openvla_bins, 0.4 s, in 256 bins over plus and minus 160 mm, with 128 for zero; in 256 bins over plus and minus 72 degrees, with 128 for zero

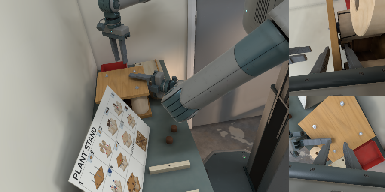R -111 -175 1024, 11 77 63, -79 -32 53, 40. L -60 -82 1092, -90 -19 40, 11 77 63, 46. Base. Camera 768, -12 -77 -63

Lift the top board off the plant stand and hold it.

128 128 128 128 128 128 80 128 128 128 128 128 128 0 128 128 128
